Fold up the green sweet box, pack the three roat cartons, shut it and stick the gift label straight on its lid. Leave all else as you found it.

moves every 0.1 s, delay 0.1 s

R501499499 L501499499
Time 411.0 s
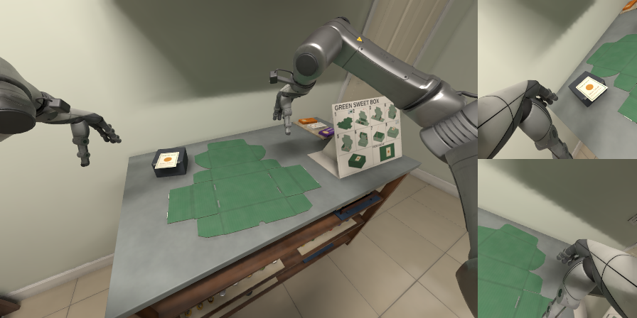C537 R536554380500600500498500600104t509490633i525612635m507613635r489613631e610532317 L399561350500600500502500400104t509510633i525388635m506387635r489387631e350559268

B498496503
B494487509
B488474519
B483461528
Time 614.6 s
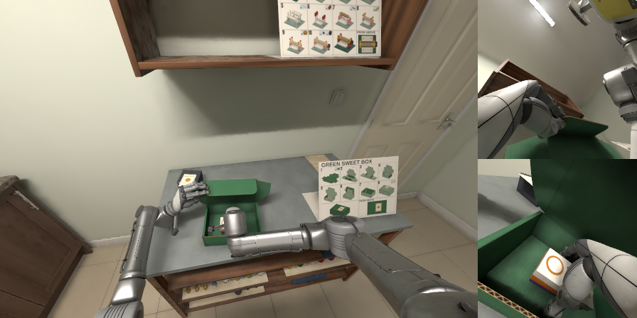C536 R491672355500600501495499600090t510500635i525606636m506606635r489607631e579611311 L466620363593494537500599516000t517458634i526446636m507443636r488443632e423642267

Lt503462479r500513493
L501502498494501501500t501479492i496513495m499506498r501506497
L501499494486501500500t500499500i500499500m499500500r501500501
R501500498e501497503 L501493491481501500500t500501500m500499500r500500501
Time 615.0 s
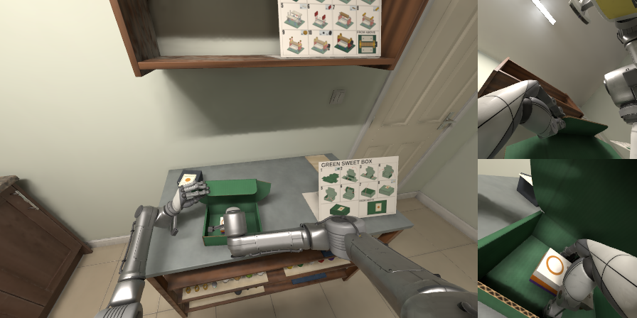C536 R491672355500600501495499600091t510499635i525606636m506606635r489607631e579611310 L466620362593497537500600508000t517459634i525445636m507443636r489441632e423643264

R501491498 L501488492479501499500i501499500r501500500
R502475499t501514500i500491500m500498501r500493500 L500485495479501499500t500498499i500501500m500502499r500502499
R503456498500500502500t502530499i499482501m500492501 L496483497480501499500t500499499m500501499r500501499
R509449496500500505500t503544494i499475500m500488500r500495500e520481507 L487484496480500499500t500503500i500496500m500497499r500497500
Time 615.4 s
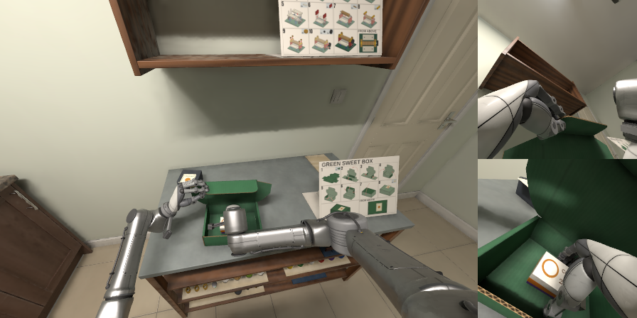C537 R491659354498600500495500600063t513519635i524592637m506602636r489601631e581607312 L465614360593508535501597476002t517460634i526442637m507441636r489441632e416644254

R520451494499501510500t498489499i501506499m500500499r500499500e535482500 L474488496480500498500t499507500i499491498m500492499r500493500
R534461494499502513500t496475500i501511498m500501499r500497500e551486488 L470491497481499501500t499503500i500491499m500496500r500497500
R547472496499503515500i501508499m500498500r500493500e562491475 L477494499484499507500t499504500i500490498m500496500r500496500
R555482500500504516500i500495499m500492500r500491500e567491465 L485496501485499511500t499505500i500494499m499495500r500495500e445473499
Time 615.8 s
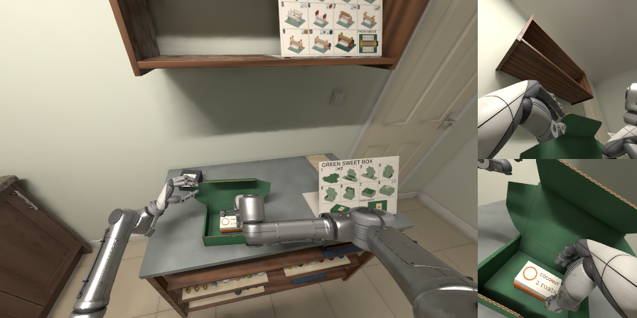C536 R503646352483598500498500600079t511504634i525597635m506600635r489597631e600602308 L455612359593519533498589454014t516464634i526434635m507436636r489436632e399639248

R558489502500504517500i500491500m500490500r500490500e567490458 L487497502486499513500t499508500i499494500m499492500r500491500
R559492503500503517500i500490500m500489500r500490500e563486453 L487497502486499514500
R558493504500503517500i500490500m500489500r500489500e558483450 L487497502486499513500t500503500m500496500
R555489506500504518500i500489500m500489500r500489500e549480452 L487497502485499513500
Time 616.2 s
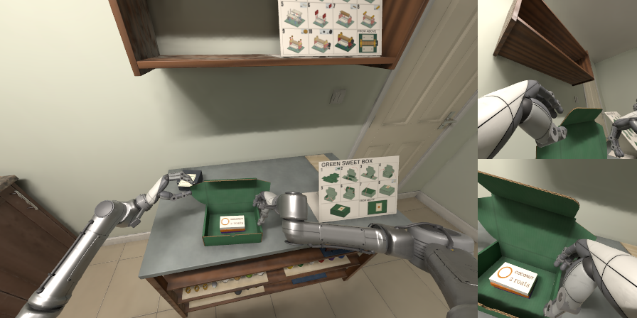C536 R528641354457590501503500600067t511501634i525583635m506585635r489582631e626596289 L448612361586544526482574435028t515472634i525428635m506427635r489427632e375623250

R549485510501504518500i500489500m500489500r500489500e540479458 L487498502485499513500
R543480514501503518500i500495500m500490500r500495500 L487498503485499514500
R537477518501503519500i500496500m500495500r500497500 L487498503486499514500
R528473525502503518500t500507501i500497500m500499500 L488499504485497511500
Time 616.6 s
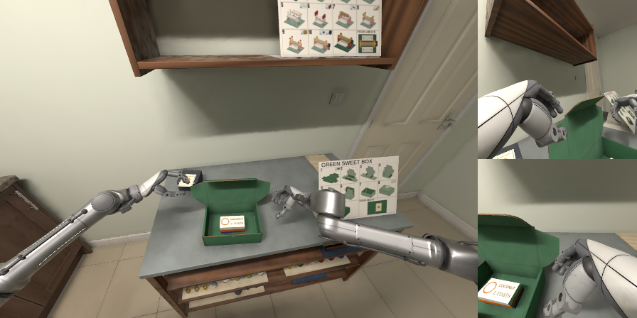C536 R544632361435576505508500600057t511502634i525575635m506574635r489574631e640587275 L443612362575564516470554421029t515472634i525428635m506427635r489427632e357597256

R517472534503503515500t501520500i499491498m500497499 L489502505485494506500
R507473537502503511500t500502500i500499500m500499500r500499500 L491504506485490501500
R501478533502503508500t500499499i500501500m500499500 L494506506486487498500
R499485522502502505500t500498500 L496508506487486496500
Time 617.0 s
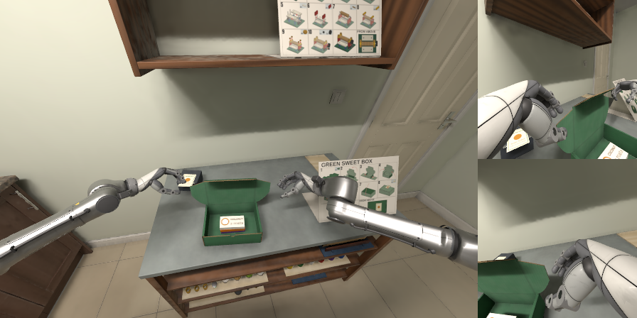C537 R546622375425565509511499599048t512509634i525572635m506573635r489573631e640583277 L439615364572568512482535408029t515472634i525428635m506427635r489427632e354589258

R499493509t501506500 L496508506488485495500
Rt501509500 L496507506488485495500
Rt502510500 L496507506488485495500
Rt502511500 L496508507487485495500
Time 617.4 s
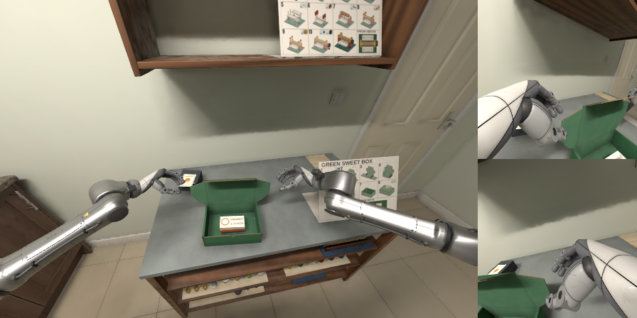C536 R546621377424564510512498599038t513519634i525573635m506573635r489573631e639584279 L438618368574566515503519402029t515472634i525428635m506427635r489427632e360602257

Rt501507500 L496508507487486495500
Rt501506500 L497507506489487496500
Rt501505500 L498506505491489497500
Rt501516497i499493499m500496499 L499503503494492498500
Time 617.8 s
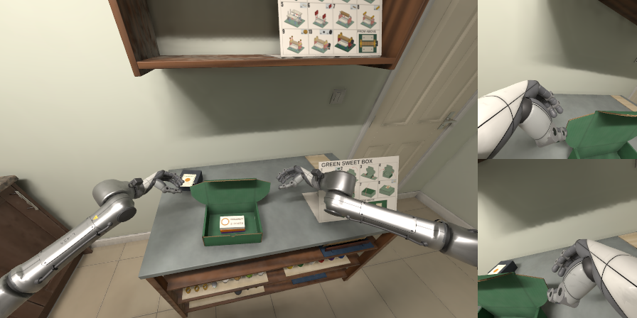C537 R546621377424564510512498599029t515528634i525572635m506573635r489573631e639584278 L436621371575564518521503402029t515472634i525428635m506427635r489427632e366610257

Rt500501500i500500501m501500500 L499501500
Rt500503500i500499500m500499500 L500500499499499500500
R500499499t499495502i501503501m500502501
L500499499
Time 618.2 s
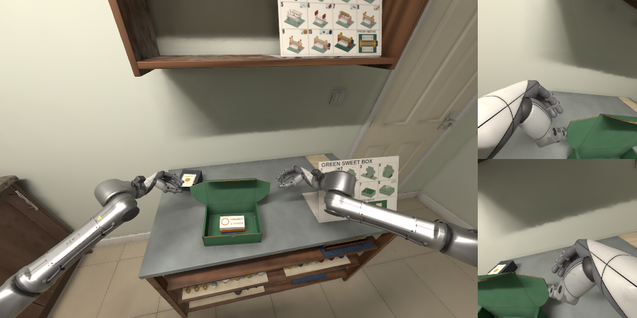C536 R546621377424564510512498599025t515530634i525571635m506572635r489573631e639584278 L436621371575564518523501403029t515472634i525428635m506427635r489427632e367611258

R494502503497500500500t500499500i500501500r500497500 L505502502498500500500t500497500i500503500m500503500r500503500
R483508508493500500500t501507498i500496499m500498499 L515507507493500500500t500495499i500503499m500502499
R475512510492499499500t501503500i500498500m500498500r500499500e484497529 L522512509492500500500t501484496i499509497m500505498r500505500
R475513505495499499500t500503500i500496500m500495500r500497500 L523513507495499500500t500499500i500502500m500503500r500503500
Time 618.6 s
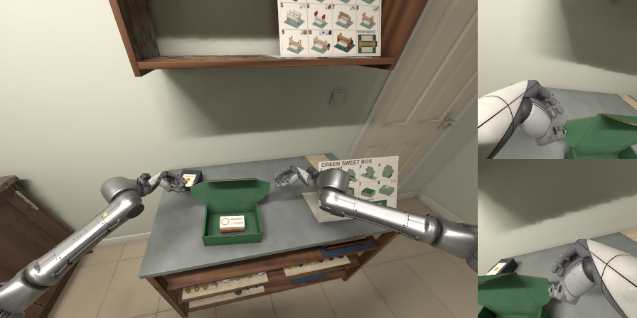C537 R539625380424565504511507599020t516534634i525569635m506571635r489571631e635584285 L442625373575565513523493403014t517462632i524434634m506431634r489431632e370612264

R480509499t500502501i500496501r500495500 L520510501t500501501i500501501m500503501r500504500
R484506495i500496500m500495500 L517506498t499503502i501500502m500503501
R489503496t501508498i499495499m500498499 L512503497t500499501i500502500m500503500
Rt502519494i499490496m500494498 Lt500497499
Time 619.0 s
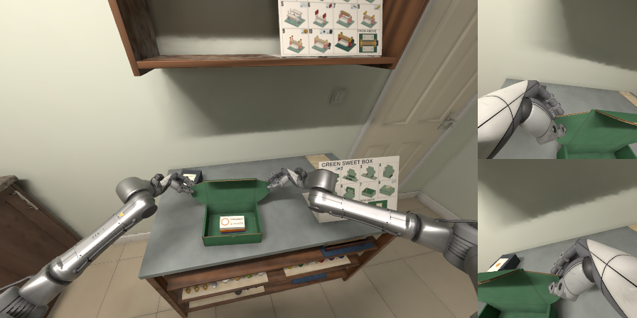C536 R533628379424565504511507599012t516537634i525565635m506566635r489566631e631588288 L448628374575565513524493403015t516465634i525434635m506434635r489434632e375616266

Rt500499500i501500500m500499500 Lt501488497i499507498m500504499
Ri501503501 Lt500500501i500500501m500501500
Rt499499500i500501500m500501500r500497500 Lt500500502i501502501m500503501r500504500
Rt502520493i498490496m500495498r500495500 Lt500501502i501502501m500504501r500506500
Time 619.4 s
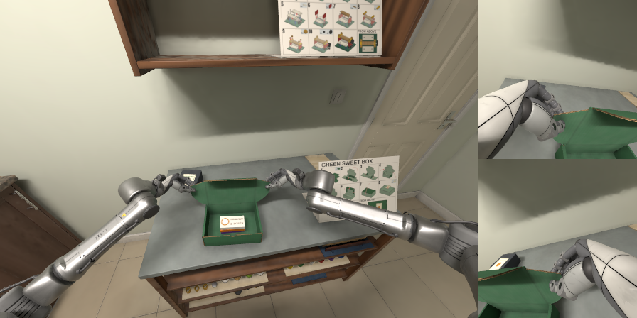C537 R533628379424565504511507599009t517539633i525563635m506565635r489565631e631589288 L449628374575565513524493403009t516462634i525437636m506437635r489435632e376617266

Rt504535483i497481492m500490496r500495500 Lt501496500i500506500m500505500r500506500
Rt498492502i500505502m500499501r500499500 Lt501494500i500506500m500506500r500506499
Rt499504499i499498500m500499500r500497499 Lt501495500i500506500m500505500r500505499
Rt501520491i498489495m499494497r500495498 Lt501491497i499505498m500503498r500502499
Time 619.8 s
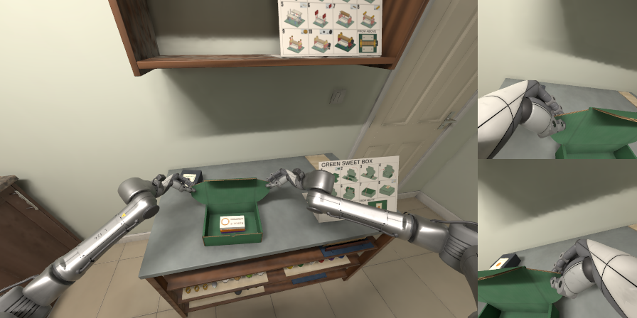C537 R533628379424565504511507599002t518544632i524561634m507563635r489561631e631589288 L448628374575565514524493403000t517459635i525443636m506442637r489442632e375616266

Rt504534481i498481491m499491495r500494498 Lt503475488i497512493m500506495r500503499
Rt504532481 Lt505462478i495519489m499511493r500505498
Rt504532482i496482492m500490496 Lt505460477i495521488m499512493
Rt504532482 Lt505461478i495522489r500506497
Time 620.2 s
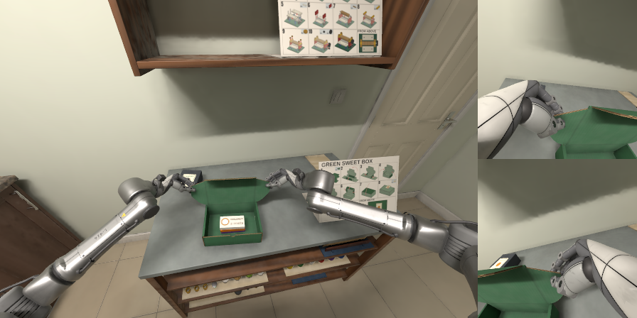C537 R533628379424565504511507599000t518548631i524560634m507562634r488559631e631589288 L449628373574565513524493403000t518456634i526444635m507442635r489442631e375617266

R499499496500504500500t504531482i495481491m499489495 L500499497500496500500t505462478i494521489
R499499493500512499500t504532482i498478490m499488495 L501499494500489500500t505462478i495522489m499512494r500505498
R500500490500517499500t504532482 L502499490500483501500t505462478i496523488r500504499
R500500488500520499500t504532482 L503499489500480501500t505462478
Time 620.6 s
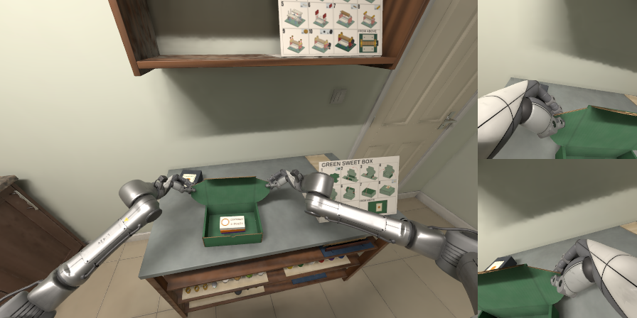C537 R533628377427566514524507597000t518548632i525560634m506561635r489559631e629597284 L449628372571566523536493407000t518456633i524444635m507442635r488443631e381623263

R498500487500520499500t504533481i496480490m499488494 L504500488500480501500t505462478
R495500486500520499500t504533481e480530495 L506500487500480501500t504462478m498513493r501506497
R493501485500519499500t504533481r500495498 L508500486499481501500t504462479i496522489
R491501484500518500500t504533481 L510501485499482501500t504462479
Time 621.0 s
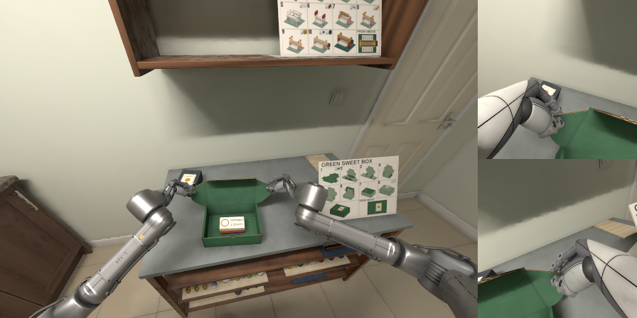C536 R532628373435568534550505586000t518547632i528558634m506562635r489560631e621609282 L450628368561568542561494421000t518456634i524444635m504442635r489442631e394633259

R488501484500516500500t504533480 L512501486500483500500t504462478i496521489m501513493r500506498
R486502485499514500500t504533480 L515502487500485500500t504462478r500505498
R483502486499512500500t504533481r500496499 L517502489499488500500t504462478e531511503
R480502488500510500500t504533481i493480490 L519501491499490500500t504462479i495522488e528508506
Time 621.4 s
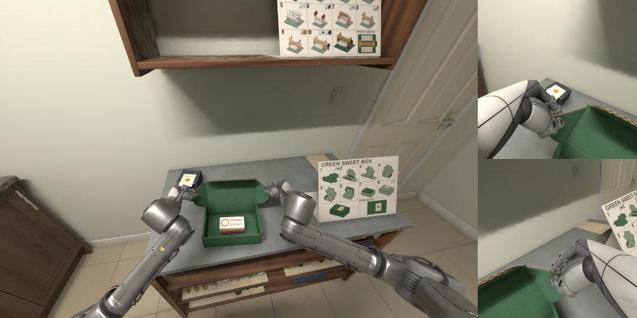C536 R528627368445568548569505572000t518547632i528560635m506561634r488557630e611619282 L455627363549568555578495437000t518456633i525442635m505443634r489445630e407640258

R477502490500509499500t502518492i495489495m500494497r500499500 L521501493499491501500t501480491i497512494m500506497r500501500e528507507
R476503493499507499500t500499500i502498500m500501501r500502501 L522502495499493501500t500501500i500501500m500499500r500498501e528506508
R476504496499505500500i504498500m500502501r500504501e472509512 L523502498499495500500r500497501e525505509
R476504499499503500500i501498499m500503501e475506512 L523503501499497500500i501502500m500498501r500497501
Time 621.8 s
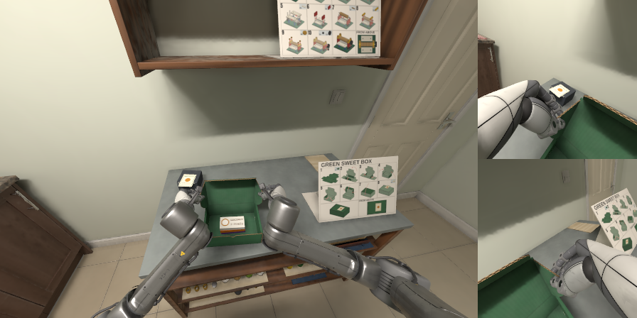C536 R521627366451568554577504564005t517541633i529564636m505561635r488559631e600624286 L462627362542568560584495446005t517460634i526437637m505443634r489443630e418642261

R481502500t501503498i500498499m500503500r500502500 L519503503t500498499i500504498m500498500r500498500
R487502500i500496498r500502500 L511503502t501497499i499505498m500498500r500498500
Rt501503498m500502500r500503500 Lt500500498i498505497m500495500r500495500
Rt501504498i499491497m500501500 Lt500501499i498506496m500495501r500494500
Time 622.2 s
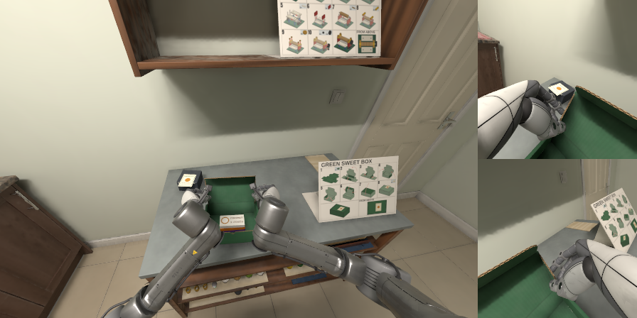C536 R518628366452568555578504563011t517540633i530570636m505564634r488561631e595626287 L465627362540568561585496448011t516462634i526431637m505440634r489440630e422643263

R496502500t501505498i498489497m500499500 Lt500501499i498507496m501496501r500495501
Rt501506497i498487496m500499500 Lr500497501
Rt500501500i494492498m501501500r500501501 Li499508497
R498501499t500502500i494491498m501501500r500500501 L501502500i499504498
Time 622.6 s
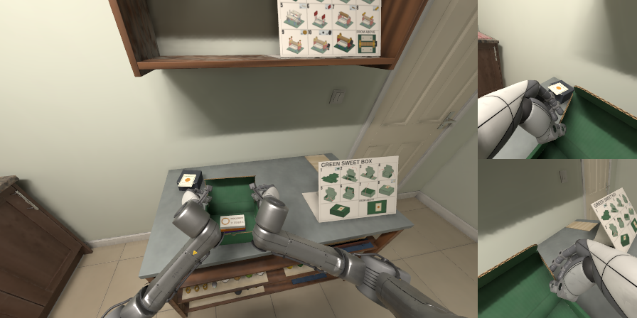C536 R518628366452568555578504563012t517539633i530570636m506563634r488563631e594626287 L465627362541569560585496448016t516466634i524432635m506436635r489435631e422643262

R503501498500495500500t500500501i495493498m501502500r500501500 L496501498500505500500t500499500i500502499m500499500r500499500
R509500497500492500500t499496501i498498500m500504501r500504500 L490500497500508500500t500501500i500499500m500496500r500496500
R515498498500489500500t499492501i499503500m500506501r500508500 L485498496500511499500t499503500i501496501m500494500r500494500
R518494499500488500500t499495501i499502500m500503501r500505500e537482492 L482495497500512499500i501497501
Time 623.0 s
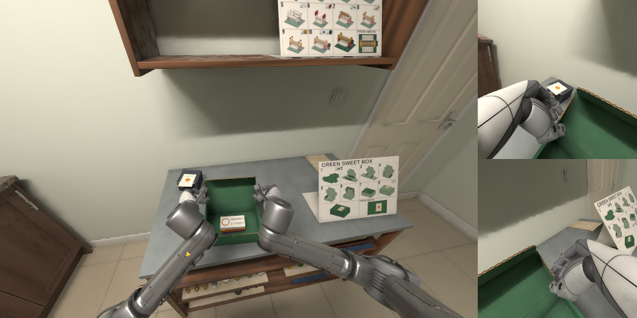C536 R521628365447568550572505570017t516535634i525568636m506568635r488567631e602623284 L462627361546568556580495440019t516467634i524432635m506432635r489432631e415642259

R520490499500486501500t499494500i500504499m500504500r500505500 L480491497500514499500t499505500i501494501m500494500r500494500
R522486499500485502500t500498500i500501500m500501500r500501500 L477486497500515499500t500502500i500497501m500497500r500498500e457485496
R529480502500483503500t499496500i500504500m500504500r500504500 L471480498500517497500t499505500i500495500m500495500r500496500e448478496
R533479507499481504500t499494500i500506500m500507500r500507500 L466479502500518495500t499507500i500494500m500493500r500493500e444473496
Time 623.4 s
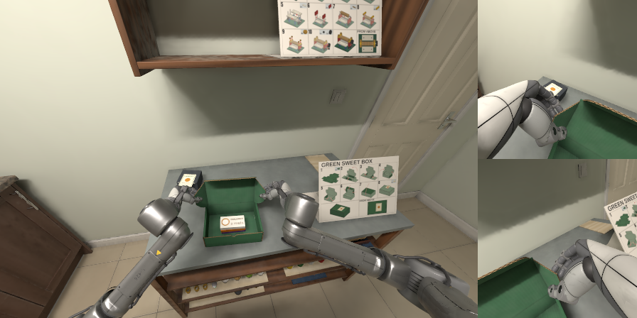C536 R530623365436567538555506583026t515530634i525572636m506571635r488572631e620612280 L453622360559567545565493424029t515471634i525426636m506427635r489427631e398636257

R533487518499481506500t499491500i500508500m500510500r500510500 L464488513500519493500t498510500i500492500m500491500r500490500
R530499528499482509500t499491500i500508500m500509500r501509500 L466499524500518491500i500494500m500493500
R524508531498483510500 L471508528500517490500
R518512527498484510500r500502500 L478513524500516490500
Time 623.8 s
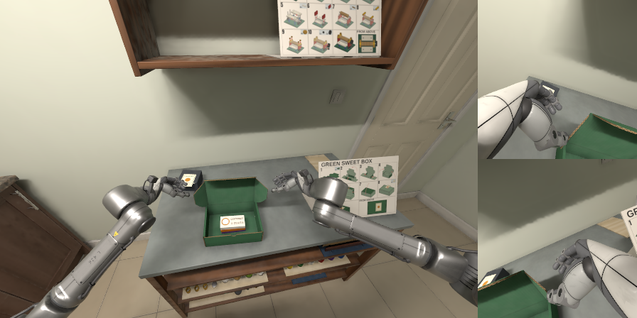C536 R542621375420559514527514595047t513520634i525582635m506582635r489583631e634595277 L440621368578558524539486409047t513481634i525418636m507417635r489417631e379624257

R509514518498486508500 L488515516499513491500
R503512510499490506500 L495513509499509494500
L499508503500505497500
R501502500500499501500
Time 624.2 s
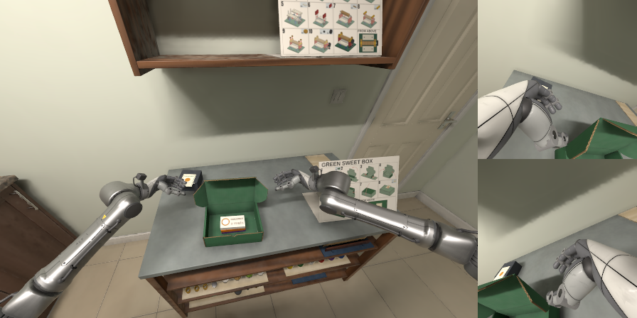C537 R543625378415552503514517597047t513519634i525582635m506583636r488583631e636587280 L439625371584552514526483405048t513481634i525418636m507417635r489417631e374618258

hold
hold
hold
hold
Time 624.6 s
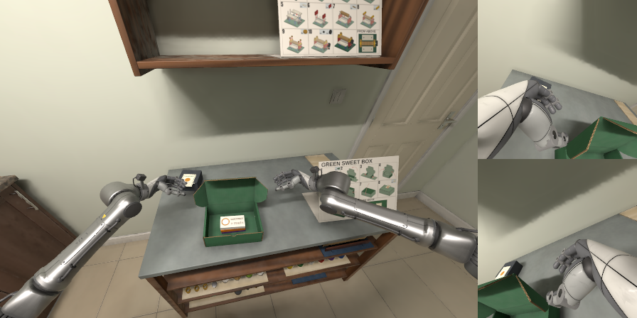C536 R543625378415552503515517597047t513519634i525582635m506583636r488583631e636587281 L439625371584552514527483405048t513481634i525418636m507417635r489417631e374618258

L499500500
hold
hold
R483501502499497500500 L516501499499500500500
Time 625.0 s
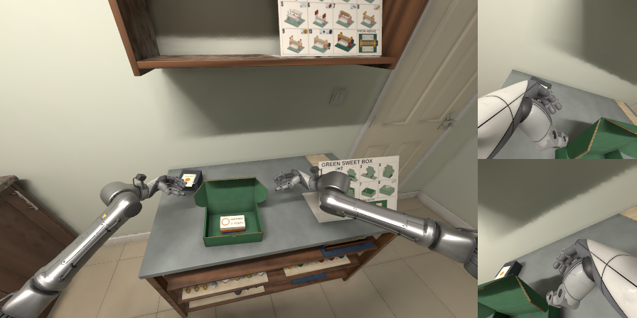C536 R543626378415552503514517597047t513519634i525582635m506583635r488583631e636587281 L439626372584552514527483405048t513481634i525418636m507417635r489417631e374618258

R467503505498494500500e484496528 L531503500498501499500
R461503504499494501500e481502527 L537503502
R466501500501496501500e482512516 L533502502501502499500
R469500495502497500500e483520509 L532499501503502500500
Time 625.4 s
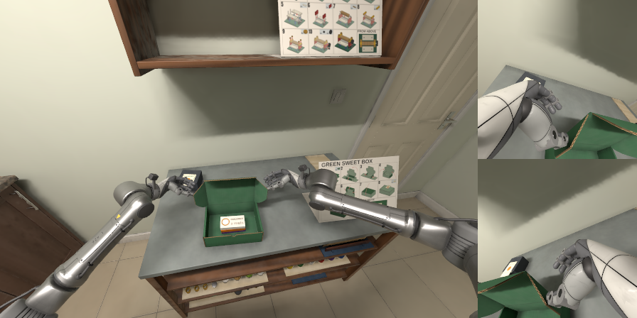C537 R528627379414551496507518598047t513519634i525582635m506583635r488583631e630589289 L453627372585551512524482405048t513481634i525418636m507417635r489417631e381623262

R470498493502498500500t500502500i500498500m500498500r500498500e483520508 L531499499503502500500t500498500i500502500m500502500r500502500
R472500493t500505500 L528500498t500495500i500503500
R475501493501500501500t501511498i500495499m500497499r500497500 L525502498t501488498i499506499m500503499r500504500
R480502491502500501500t502520495i499489498m500494498 L522502495502500500500t502478495i499512497m500506498
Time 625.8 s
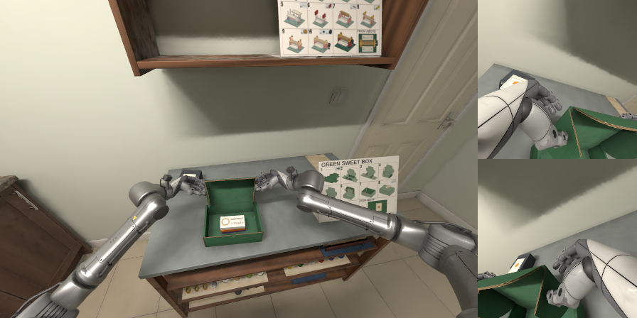C537 R517627377414551496505516599036t515527633i525578635m506580635r488580631e624596291 L464627372585551512523484404035t515472633i525423635m506420635r489420631e388627266

R484503488505500501500t502523493i499486497m500492498 L518503491504500500500t502474493i499515497m500509498
R491504485507500501500t498491502i500502501m500500501 L511504487507500500500t498509502i501496501m500500501
R496505483509500501500t497483504i501506502 L506505485509500501500t497518504
R499505483512500501500t496479504i501508502m500504502 L503505484512500501500t496523504i501490502m500495502
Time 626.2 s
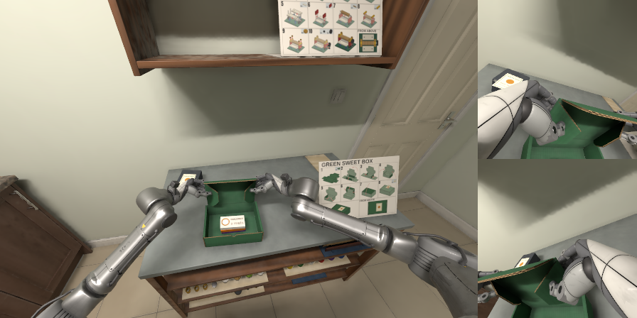C537 R514629372414551501505505600039t514523634i525578636m507579635r488580631e621606286 L468629368584551517523494403038t514476634i525422635m507422635r489420632e393632260

R500505483514500501500t498488501i500503500r500499500 L502504483514500501500t498514501i500497500
R501506482516500502500i500500499m500500499 L502505483516500501500i499500500m500499500
R502506483516500502500t500498500i500499500r500498500 L502506483516500501500t500502500m500501500
R502507483516500502500t500501500i500499500m500499500 L502507483516500501500t500497500i500501500
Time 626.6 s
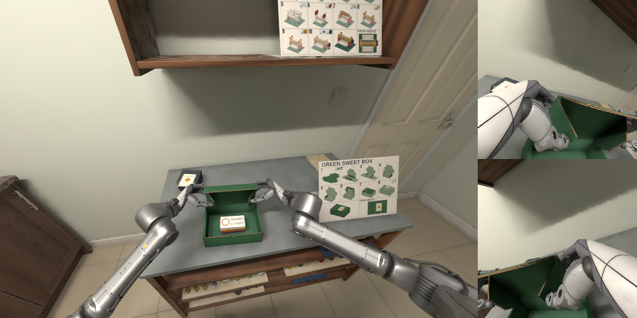C536 R515630367413549511504486599048t513515635i525579635m506579635r489581632e618619273 L468631363584548526523513404049t513486635i525421636m507420636r489420632e396638248

R501508484516500502500t501511499i499497500m500498500 L501508484516500501500t502483498i500506499m500504499r500502499
R501510484517500503500t502523496i499491498m500495499r500497499 L501509484517500501500t503471494i499512497m500508497r500504499
R501510485516500502500t503532492i499486497m500491498r500495499 L501510486516500501500t503467491i499515496m500510497r500505499
R501507490510501501500t501521494i499489497m500493498 L500507490510500501500t500485496i499509498m500505498r500503500
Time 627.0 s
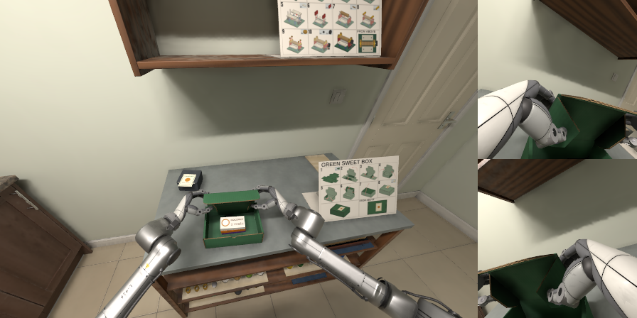C536 R515634361412542522505462592019t517538631i524572634m507574634r489577631e611631258 L469634357583542538522538410016t517459630i524429634m507427634r489423631e401641237

Rt499506499i499493499m500494499r500498500 Lt497499501m500505500
Rt497496502i500497500m500496500 Lt496506502i500502500m500503500
Rt496494502i500499500m500497500 Lt496507502
Rt496495501i500499500 Lt496506502i500501501m500502500
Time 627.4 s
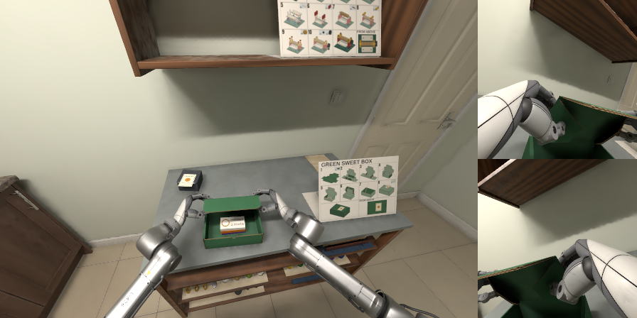C536 R515634361412542523506461592020t516534632i524570634m507572635r489576631e609632256 L469634356583542538522539411021t516466632i525430634m507428634r489424631e401641235

R500501499t497496501m500498500 Lt497504501i500500501
Rt497498501i500500501 Lt497502501
Rt498498501 Lt498501500
Rt498498501i500501501 Lt498501500
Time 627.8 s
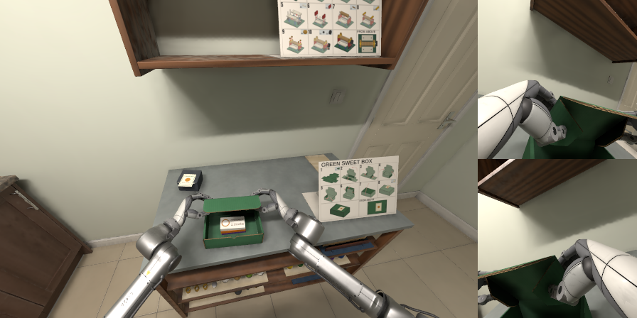C536 R515634361412542523506461592025t515531634i524571635m507572635r489576631e609632256 L469634356583542538522539410025t515469634i525430635m507428635r489424631e401641235

Rt499498500m500498500 Lt499501500
Rt499499500 Lt499501500i500499500m499502500
Rt499499500 Lt499501500
Rt499500500r500501500 Lt499501500
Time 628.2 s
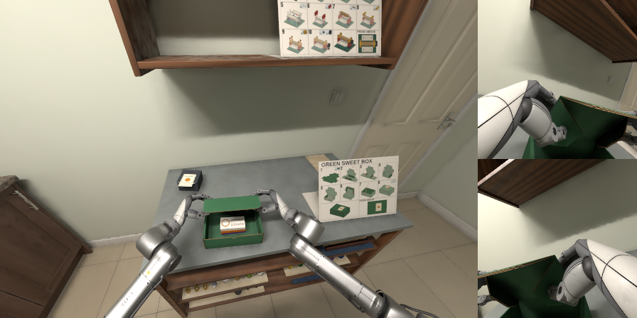C536 R515634361412542523506461592027t515529634i524571636m507572636r489576631e609632256 L469634356583542538522539410026t515471634i525429635m506428635r489424631e401641235

R499500497501500500500t499500500m499498499 L501501498t499501500
R500506491505500501500t499500500 L501506491505499500500
R501512484508500501500m500499500 L502512484509499501500m500501500
R500515484507502497500 L502515484506498505500m500501500
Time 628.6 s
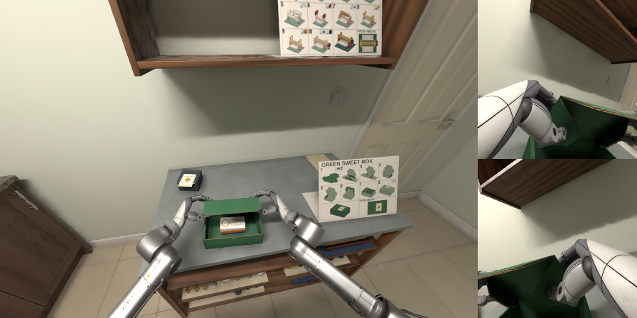C536 R516637357412540526506455589028t515528634i524571636m507573636r489578631e606635250 L469637353582540542522546414028t515472634i525429635m506427636r489423631e402642230

R499515488503504492500i500501500m501500500 L503515489501496508500m500500499
R498515493500505490500t500499500r500500499 L502515493498494510500i500499500r500500499
R499515494499505490500i500502500m500501500r500501500 L502515494497494509500t500500499i500498500m500499500r500500499
R499509496499504493500i500502500 L501510496497496506500t500500499i500498500r499500500
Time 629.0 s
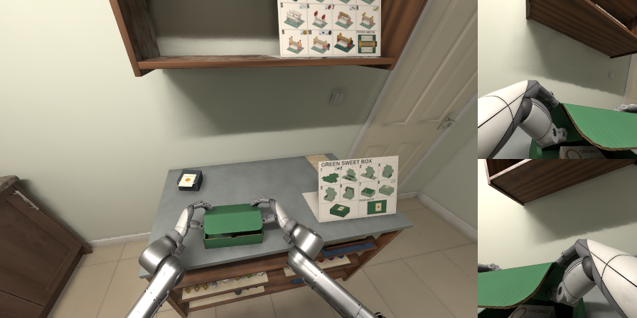C536 R515643355419549532505453588032t514526634i524572636m508574636r489581631e602638245 L470643351574549546522547415032t514474634i525428635m507426635r490420631e411645225

Rt500499500i500504500m499503500r499501500 Lt500501500i500496500m500497500r499499500
Rt499495500i500508500m499508500r499505500 Lt499505500i500493500m500492499r499495500
R500501501t499492499i500508500m499509499r499507500 Lt499507500i500493500m500491499r499495500
R500500500t499492499m500505499 L500500500t499507500m500495500
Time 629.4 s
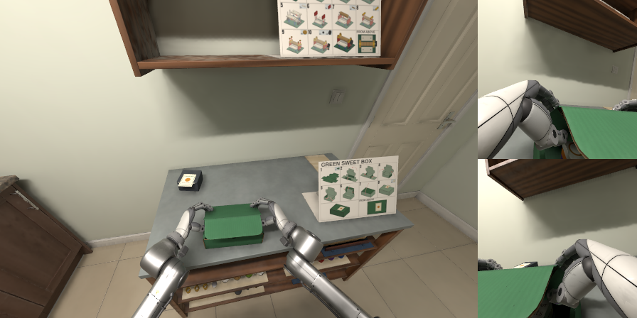C536 R516644354421552533506453588044t514520634i524580636m507582636r489587631e602639244 L470644350572552547522546414044t514479634i525421635m507418635r489413631e412645223

Rm500500499r500503500 L500500499500500500500m500500501
hold
Rt500502501 Lt500499501m499500500r499500500
Rt500508500i500495499r500499500 Lt500494500i500502500m500501499
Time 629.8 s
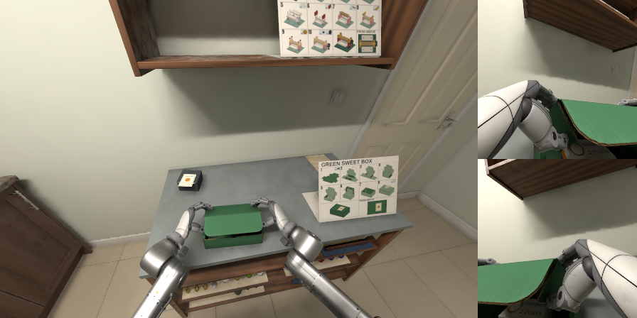C536 R516644354421552533506453588050t513516634i524582636m507583635r489590631e602639244 L470644350572552547522547414049t513483634i525419635m507417636r489411631e412645223

Rt501518498i500490498m500496499r500498500 L494499500t500495500i500501500r500501500
Rt502526495i499486497m500493499r500496500 L484498500t500498500i500499501m500501500r500503500
Rt501518496i499492498m500494499r500497500 L472495499497499501500t499505500i500493500m500497500r500502500
Rt499506499i500494499m499493499 L463491497493498502500t499507500i500492500m500495500r500499500
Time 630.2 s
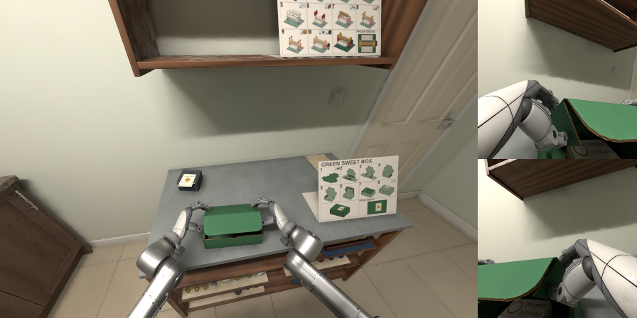C536 R516644354421552533506453588025t516536631i524573634m507581635r489587631e602639244 L462643350571554546522544413051t513483634i525416635m507415635r489413631e406643223

Rt498497501i500496500r500498500 L470485495489500504500t499506500
Rt497494502i500498501m500496500r500499500 L486479493486502507500e457480520
Rt497493501i500500501 L497475492485504509500e459478530
Rt497494501i500501500m500498500 L500475492485504509500e462477535
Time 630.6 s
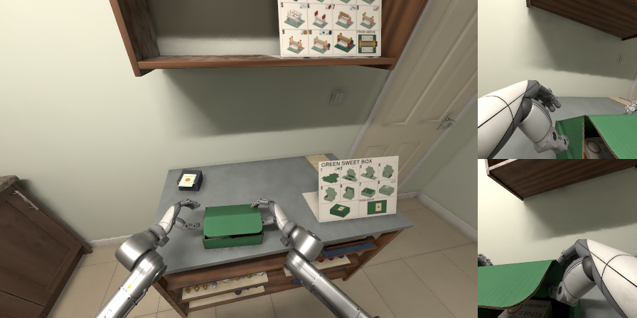C536 R516644354421552533506453588030t515530633i525572635m507579635r489586631e602639244 L456637347567566534517531406059t512487634i525412635m507411635r489411631e390636230

Rt498496501i500502500m500499500 L504476491485504509500t500501500i500499500m500499500r500499500e469477540
Rt498497500 L509477491485503510500
Rt499498500 L521481489488502513500
Rt499499500i500501500 L535486488490501516500
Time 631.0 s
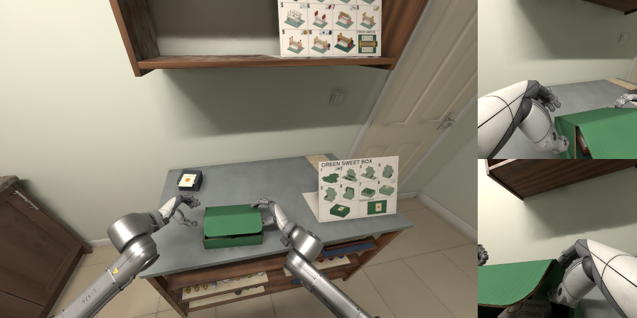C536 R516644354421552533506453588036t514525634i525574635m507579635r489587631e602639244 L461629342555582516510512401061t512488634i525411635m507411635r489410631e382629247

Rt499499500 L545489487492499517500
Rt499499500 L549490488493499517500i500499500r500499500
L543495492494499515500t500501500i500498500m500499500
L534501498495500512500r500499500
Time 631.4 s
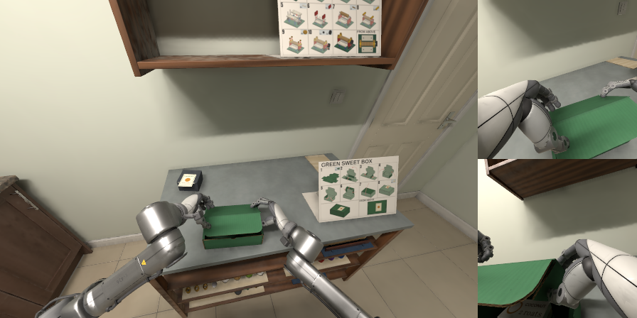C536 R515644354421552533506453588037t514524634i525575635m507579635r489587631e601639243 L478626338535593509510505401062t512488634i525410635m507410635r488410631e397631270

L528506502495500510500
L526508503495501509500t500499500i500501500m500501500r500501500
L525511502498500508500e524497522
Ri500501500 L524515500503500507500
